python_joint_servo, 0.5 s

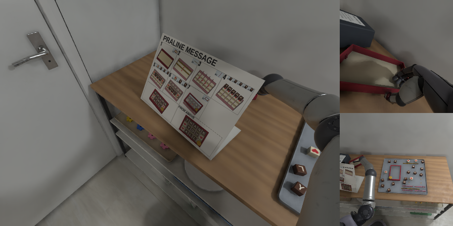R joints 108 39 37 53 -69 -26 49, 700 -343 825, 21 23 -95, 85 -51 7, 31, tips 13 18 104, 18 61 105, 3 61 105, -10 61 102. Torso joints 650. Base. Head 1 48. Camera 130 -1 1321, 67 1 -74, 1 -100 0
arm.servo_j([1.892, 0.681, 0.653, 0.934, -1.208, -0.457, 0.862])
arm.gripper.move(0.031)
arm.move_thumb(0.013, 0.018, 0.104)
arm.move_index(0.018, 0.061, 0.105)
arm.move_middle(0.003, 0.061, 0.105)
arm.move_ring(-0.010, 0.061, 0.102)
torso.move(0.650)
base.move(0.000, 0.000, 0.000)
head.move(0.014, 0.836)

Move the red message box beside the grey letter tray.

arm.servo_j([1.837, 0.700, 0.845, 0.921, -1.131, -0.560, 0.218])
arm.move_index(0.018, 0.062, 0.106)
